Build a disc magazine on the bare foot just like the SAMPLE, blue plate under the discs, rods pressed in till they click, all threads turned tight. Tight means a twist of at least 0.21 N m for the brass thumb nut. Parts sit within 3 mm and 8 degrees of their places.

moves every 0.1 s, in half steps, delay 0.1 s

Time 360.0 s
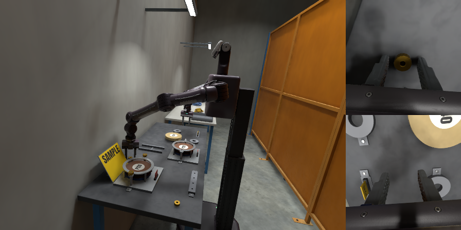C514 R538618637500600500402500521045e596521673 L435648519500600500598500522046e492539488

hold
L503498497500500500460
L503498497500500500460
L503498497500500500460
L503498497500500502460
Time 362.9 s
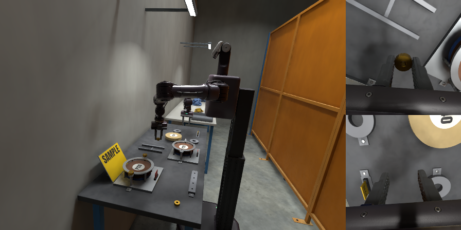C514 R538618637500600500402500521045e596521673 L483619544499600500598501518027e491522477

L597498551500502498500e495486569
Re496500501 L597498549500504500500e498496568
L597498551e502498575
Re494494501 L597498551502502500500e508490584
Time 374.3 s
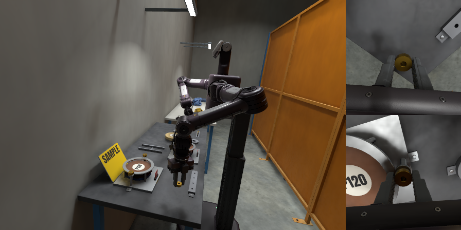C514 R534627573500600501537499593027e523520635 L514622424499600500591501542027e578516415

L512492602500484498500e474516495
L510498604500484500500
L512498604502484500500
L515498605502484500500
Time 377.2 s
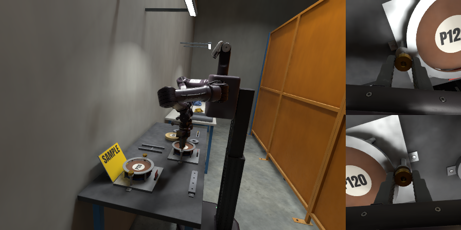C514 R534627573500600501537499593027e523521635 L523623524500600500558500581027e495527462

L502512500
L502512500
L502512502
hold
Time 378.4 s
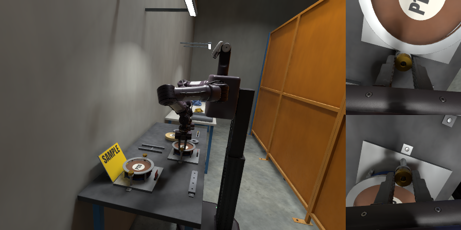C514 R534627573500600500599500511027e525527639 L523627524500600500599500487027e494525465

R502498502500608500500e510516508 L502500500500608500500e497480513
R502498502500608500500e505504503 L502500500500610500500
R502498502500608500500e500494502 L502500500500608502500
R502498502500606500500 L502500502500608502500
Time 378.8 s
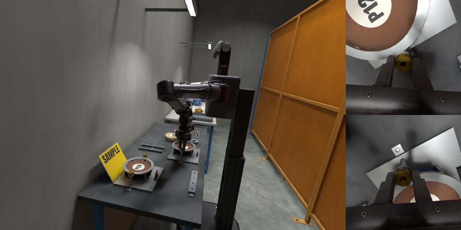C514 R533627573500600500575500434027e527531640 L523627524500600500557500418027e492520468

R502498502500606500500e508512507 L502500502500608500500e500500498
R504498501500608500500e498492500 L502500502500608500500
R504498501500608500500 L502500502500608500500e501506496
R502498502500608500500e505506505 L502500502500608500500
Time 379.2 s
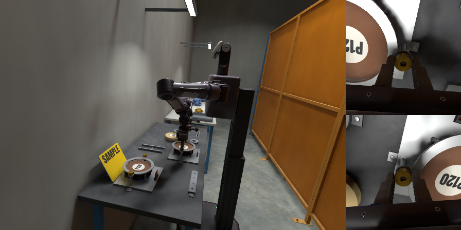C514 R533627573500600500502500400027e527531641 L523627524500600500478500403027e492518469

R502498502500608500500e500498502 L502500500500608502500e500492500
R502498502500608500500e498492498 L502500502500608502500e501508494
R502498502500608500500 L502500500500608500500
R502498500500608500500e500500502 L502500500500608500500
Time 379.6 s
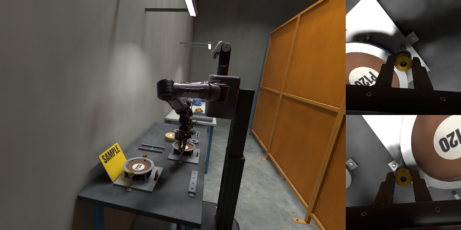C514 R533627573500600500427500431027e527531641 L523627524500600500413500451027e492519469

R502498502500608500500e497492495 L502500500500608500500e501500496
R502498502500608500500 L502500500500608500500
R502498502500608500500e502500502 L502498500500608500500e497500503
R502498502500608500500e495490497 L502498500498606500500e501506494
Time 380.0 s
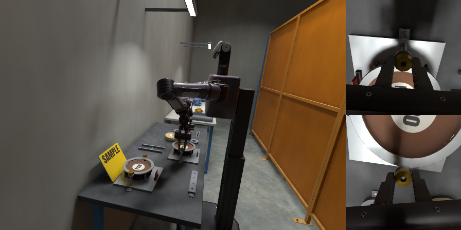C514 R533627573500600500400500508027e528532641 L523627524500600501405500532027e492518469

R502498502500608500500 L502498500500608500500
R502498502500608500500e498492500 L502498500500608500500
R502498502500600500510 L502498500498600500510
R502498502500560500500e499496496 L502498500500562500500
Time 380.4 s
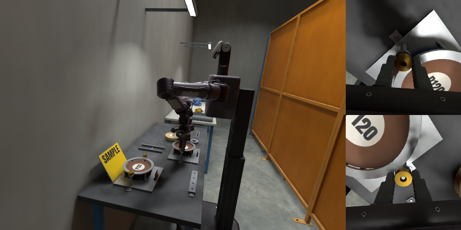C514 R534627573499600500438500578027e527531641 L523627524501600500458500591027e492517470

R502498502500520500500 L502498500500522500500
hold
R502498500500500500500
L502500502
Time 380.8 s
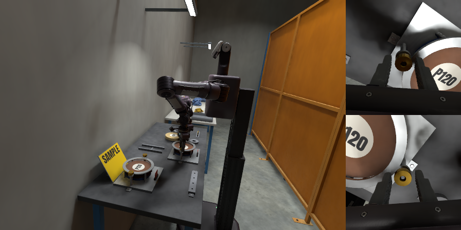C514 R534627573499600500453500588037e527531641 L523627524501600500476500597037e492516471

hold
hold
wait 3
R503500497
hold
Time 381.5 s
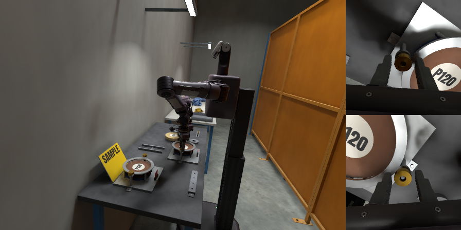C514 R533627573499600500453500588037e527531640 L523627524501600500476500597037e492516472

R502500500
hold
hold
R502498500500454500500 L502498500500454500500
R502498500500408500500 L502498500500406500500
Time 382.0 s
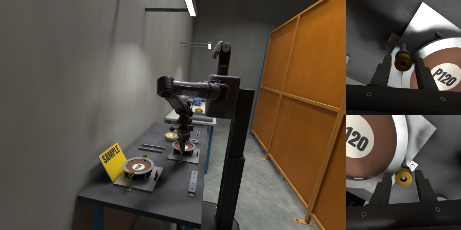C514 R534627573500600500453500588037e527531640 L523627524501600500476500597037e492516472

R502500500500394500500 L504500499500392500500
R502500500500392500500e490472494 L502500500500394502500
R502498500500392500500 L502498500500392502500
R502498500500392500500 L502498500500392500500e505516487
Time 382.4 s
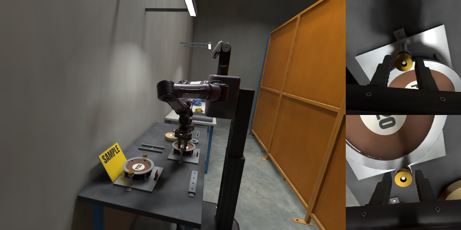C514 R534627573500600500405500531037e525527639 L523627524500600500415500553037e493521467

R504498499500392500500 L502500502500394500500
R502500500500392500500 L502500502500392500500
R502500500500392500500e489474486 L502500500500392500500
R502498500500392500500 L502498500500392500500
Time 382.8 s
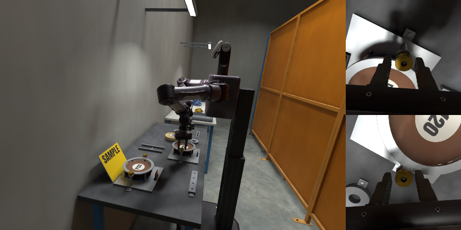C514 R534627573500600500413500450037e523522636 L523627524500600501404500473037e494525464

R502498500500392500500 L502498500500392500500e505514493
R502500502498394500500e492474483 L502500500500392500500
R502498502498394500500 L502500502498392500500
R502498500500392500500 L502498502498392500500
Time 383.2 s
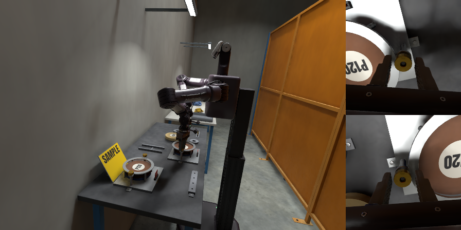C514 R534627573501600500478500402037e521516632 L523627524500600501455501410037e495529462

R502500500500392500500 L502500500500394500500
R502498500500392500500e497486488 L502500500500394500500
R502498500500392500500 L502498500500392500500e502504500
R504498501500392500500e499492496 L504498501500392500500e496486509
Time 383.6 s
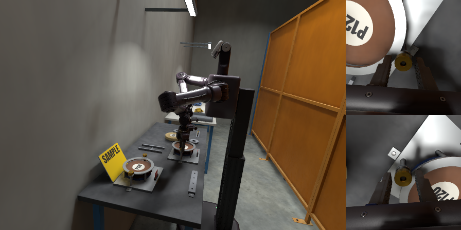C514 R533627573501600500557500418037e520511628 L523627524500600500536500407037e496533460

R502500502498394500500e504508509 L502498502498392502500
R502500502498392500500 L502500502498392500500
R500498502500392500500e500498502 L502498502500392500500e498494500
R502498500500392500500 L502498500500392500500e497486503
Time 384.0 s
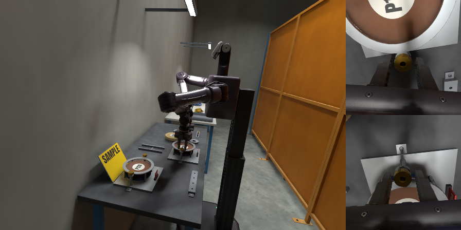C514 R534627573500600500599500487037e520510627 L523627524500600500593500464037e496534461

R504500499500392500500e500500500 L502500500500392500500
R502500500500392500500e500504502 L502500500500392500500e503506495
R502500500500394500500 L502498500500394500500e498490502
R502500502500400500500 L502498502500400500500
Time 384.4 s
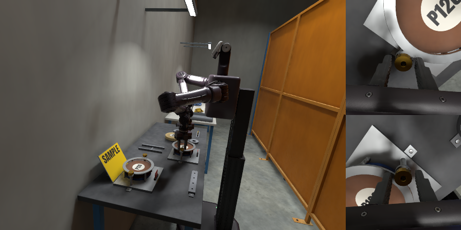C514 R534627573500600500576500565037e519510627 L523627524500600500589500545037e496533461

R502498502500438500500 L504500501500438500500
R502498500500480500500 L504500499500480500500
hold
R502500500500500500463 L502498502500500500463
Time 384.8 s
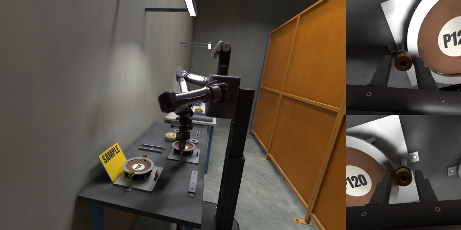C514 R534627573500600500537500593037e519506624 L523627524500600500558500581037e496533461

hold
hold
hold
hold
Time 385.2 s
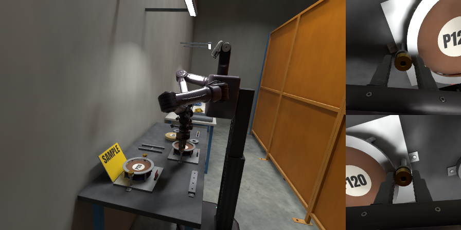C514 R534627573500600501537499593027e519506624 L523627524500600500558500581037e496533461

hold
hold
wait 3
R502498500500546500500 L502500502500546500500e493486508
R502498500500594500500 L502500502500592500500
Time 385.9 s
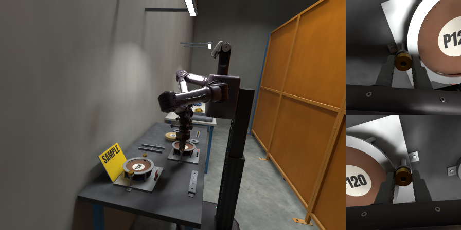C514 R534627573500600501541499591027e519506624 L523627524500600500562500578027e496533461

R502498500500608502500 L502500502500608500500
R502498500500608502500 L502500502500608500500e493484508
R502498500500608500500 L502500502500608500500
R502498500498608500500 L502500502500608500500e494482511
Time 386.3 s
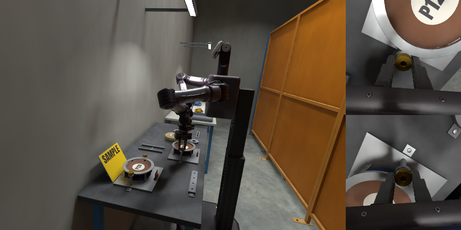C514 R534627573500600501595499531027e520512629 L523627524500600499600500508027e495529463

R502498500498608500500 L502500502500608500500
R502498500500608500500 L502500502500608500500e494480510
R504498499500608500500 L502500502502606500500
R504498499500608500500 L502500502502608500500e496476509
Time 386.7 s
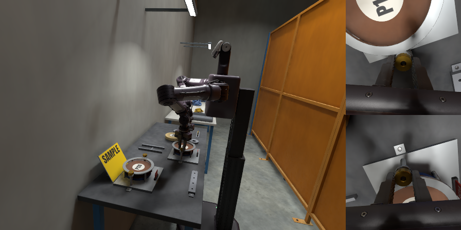C514 R533627573501600500587499451027e522519634 L523627524500600500573500431027e493525465

R504498499500606500500e509522514 L504500501500608500500
R504498499500606500500 L504500501500608500500
R504498499500608500500 L504500501500608500500
R504498499500608500500 L504500501500608500500
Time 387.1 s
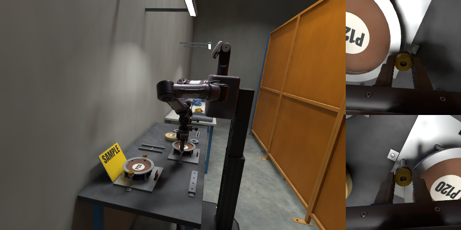C514 R533627573501600500523500403027e524524637 L523627524500600500498500400027e492520468

R504498499500608500500e508520510 L504500501500608500500e501500494
R504498499500608500500 L504500501500608500500
R504498499500608500500 L504500499500608500500e502502498
R504498499500608500500 L504500499500608500500e501504494
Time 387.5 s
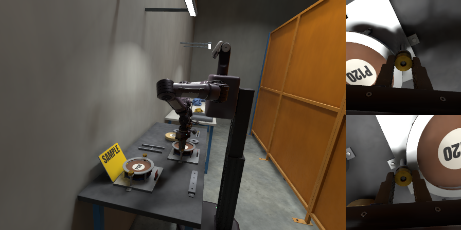C514 R533627573500600499443500418027e526529640 L523627524500600500425500434027e492519469

R504498499500608500500e505508503 L504500499500606500500
R504498499500608500500e497492497 L504500499500606500500e501502496
R504498499500608500500 L504500499500608500500
R502498498500606500500e502506502 L502500500500608500500
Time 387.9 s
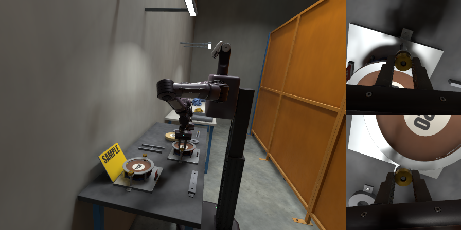C514 R533627573500600500401500487027e527531641 L523627524500600500401500510027e492519469

R502498498500608500500e495490497 L502500500500608500500e502504500
R502498498500608500500 L502500500500608500500
R502498498500608500500e503506503 L502500500500608500500
R502498500498600500510e500492500 L502500500500600500510
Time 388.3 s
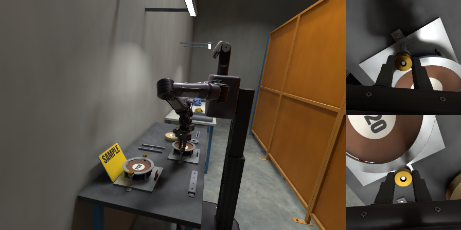C514 R534627573500600500424499564027e527532641 L523627524500600500441500581027e492518470

R502498500498562500500 L502500500500562500500
hold
R502498500500502500500
hold
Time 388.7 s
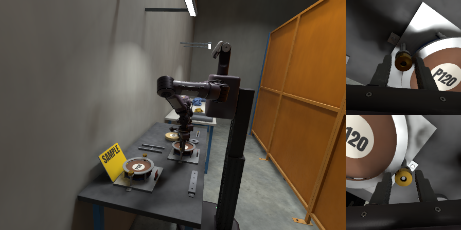C514 R534627573500600500453500588037e527532641 L523627524500600500475500597037e492515472

R502500500
hold
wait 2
R502498500500454500500e495486495 L502498500500454500500
R502498500500408500500 L502498500500408500500
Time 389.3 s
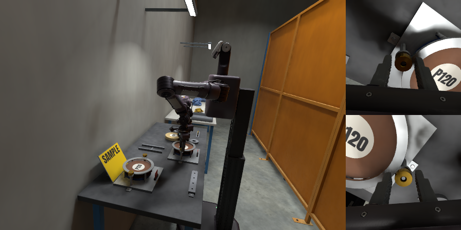C514 R534627573500600500448500586037e527532640 L523627524500600500470500595037e492516472

R502498498500394500500 L502498500500394500500
R502500500500392500500e492474490 L502500500500392500500
R502500502500392500500 L502500500500392500500
R502498500500392500500 L502500502500394500500
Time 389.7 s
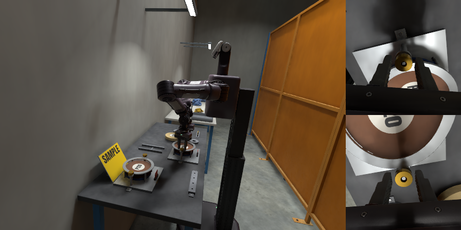C514 R533627573500600500402500521037e525527638 L523627524501600500410500544037e492520468

R504498499500392500500e491476488 L502500502500392500500
R502500500500394500500 L502498500500392500500
R502500500500392500500e491474486 L502498500498392500500
R502498500500392500500 L502500502498392502500
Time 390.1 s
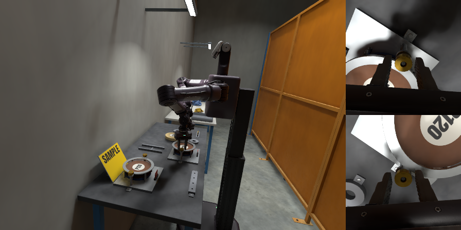C514 R534627573500600500419500442037e523521636 L523627524501600501407501463037e494525464

R502498502498392500500 L502500502500394502500
R502500502498392500500e492474483 L502498500500394500500
R502500500500394500500 L502498500500392500500e503510493
R502498500500394500500 L502500500500392500500
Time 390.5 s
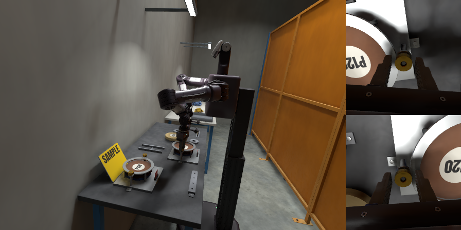C514 R533627573500600500489500401037e521515632 L523627524500600500465500406037e495530462

R502498500500392500500 L502498500500392500500
R502498502500392500500e498488492 L502498502500392500500
R502498502498392500500 L502500502498392500500e497500503
R504498501498392500500e500498500 L504500501498394500500e494492510
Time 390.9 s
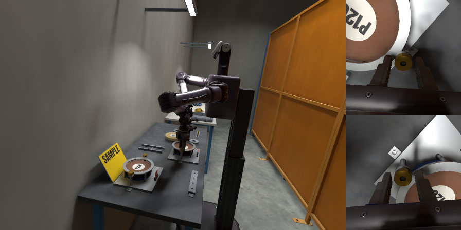C514 R534627573501600500566500425037e520511628 L523627524500600500546500411037e496533460

R502500502500394500500e500504502 L502498502500394500500
R502500502500394500500e499498496 L502500500500392500500e503506495
R502498500500392500500e500500500 L502500500500392500500e497490505
R502500500500392500500 L502498500500392500500
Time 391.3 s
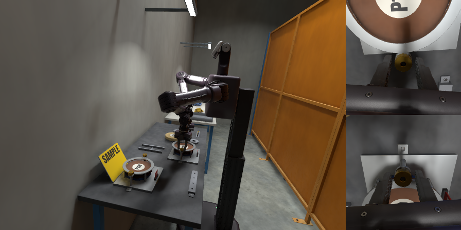C514 R534627573500600500600500498037e519510627 L523627524500600500597500474037e496533461

R502500500500392500500e500502502 L502498502500392500500e503508497
R502498500500392500500 L502500500500392500500e500498502
R502498502500394500500 L502500500500392500500e499492504
R502500502500400500500 L504498501500400500500
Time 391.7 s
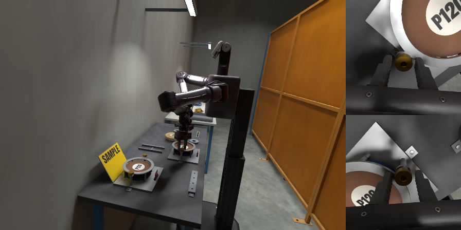C514 R534627573500600501569499572037e519509626 L523627524500600500584500554037e496533461

R502500500500438500500 L504498501500440500500
L502498500500480500500
R502498502500498500500
R502500502500500500463 L502500502500500500463
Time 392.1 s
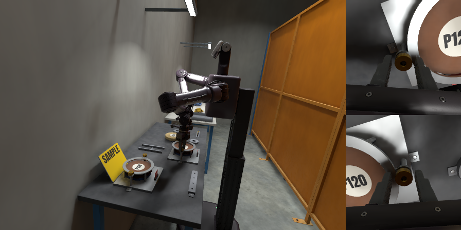C514 R534627573500600501537499593037e518506623 L523627524500600500558500581037e496533461

L502500502
hold
hold
hold
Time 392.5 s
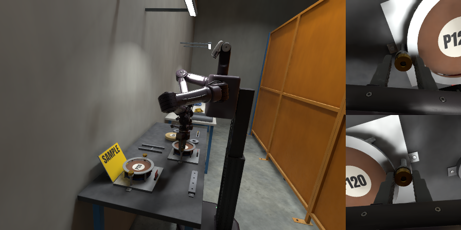C514 R534627573500600501537499593027e518506623 L523627524500600500558500581033e496533460

hold
hold
hold
R502498500500546500500 L502498500500546500500e495486507
R502498500500592500500 L502498500500592500500
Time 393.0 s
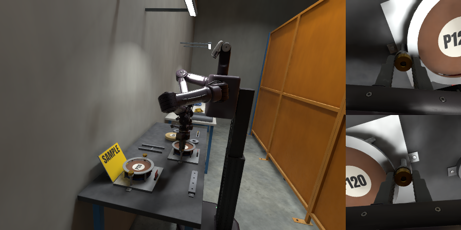C514 R534627573500600501537499593027e518506623 L523627524500600500558500581027e496533460

R502498500500608500500 L502498502498608500500
R502498500500608500500 L502498502500608502500
R502498500500606500500 L502498502500608502500e492480508
R502498500500608502500 L502498502500608500500
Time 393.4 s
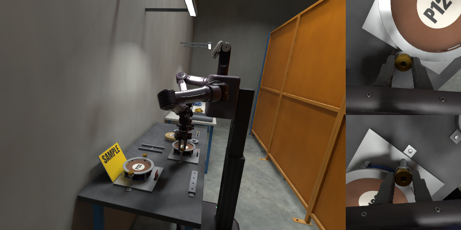C514 R534627573501600501591499541027e520512629 L523627524500600500598500518027e495530462

R502498500500608502500 L502498502500608500500
R502498500500608500500 L502498502500608500500e494480511
R504498499498608500500 L502498502500606500500
R504498499498608502500 L502498502500606500500e495478513
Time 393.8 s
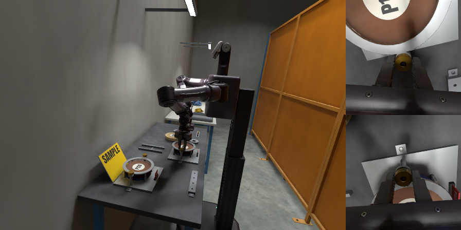C514 R533627573501600501592499460027e522519633 L523627524500600500579500439027e494526465

R504498499500608500500 L502498502500608500500
R504498499500606500500e507520515 L502498502500608500500e494478511
R504498499500606500500 L502498502500608500500
R504498499500608500500 L502498502500608500500e495476515
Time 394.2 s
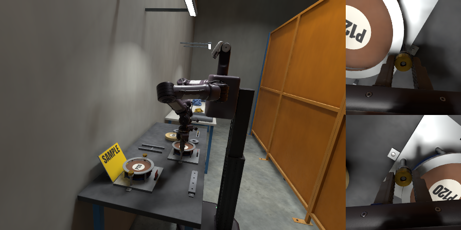C514 R533627573500600500532500405027e524524637 L523628524500600500509500400027e492521468

R504498499500608500500 L502498502500608500500e498496500
R504498499500608500500 L502498500500608500500
R504498499500608500500 L502498500502608500500
R504498499498608500500e510516508 L502498500500608500500e501502494
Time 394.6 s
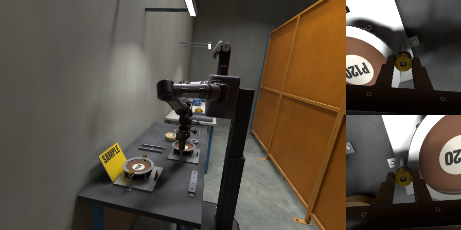C514 R533628573500600500452500412027e526530640 L523628524500600500432500426027e492519469

R504498499500608500500 L502498500500608500500
R504498499500606500500e500498500 L502498500502606500500e501498494
R504498499498608500500e500492498 L502498500500606500500e501500494
R502498500500608500500e501500504 L502498500500608500500
